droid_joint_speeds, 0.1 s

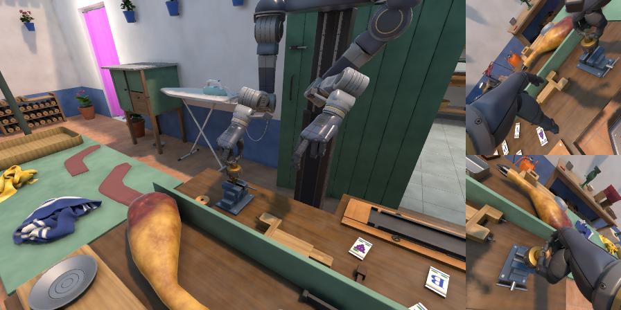R joints -11 5 -6 99 -15 -70 27, 475 -125 171, -1 1 -100, 99 -14 -1, 5, tips 18 33 106, 18 60 108, 6 45 63, -10 43 56, -22 42 51. L joints -90 38 105 118 -10 -78 -49, 411 118 234, 0 0 -100, -94 34 0, 96, tips 15 12 123, 24 -105 124, 6 -106 125, -10 -40 66, -21 -39 59. Torso joints 770. Base. Camera 996 284 555, -70 -55 -46, -60 80 -4

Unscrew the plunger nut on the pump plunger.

[0.38, 0.09, 0.22, -0.09, 1.44, 0.03, -2.48, 1.00, 0.000, 0.000, 0.000, 0.000, 0.000, 0.000, 0.000, 0.000, 0.000, 0.000, 0.000, 0.000, 0.000, 0.000, 0.000, -0.01, 0.00, 0.01, 0.01, 0.00, 0.00, 0.00, 0.00, 0.000, 0.000, 0.000, 0.000, 0.000, 0.000, 0.000, 0.000, 0.000, 0.000, 0.000, 0.000, 0.000, 0.000, 0.000, 0.000, 0.000, 0.000, 0.00]
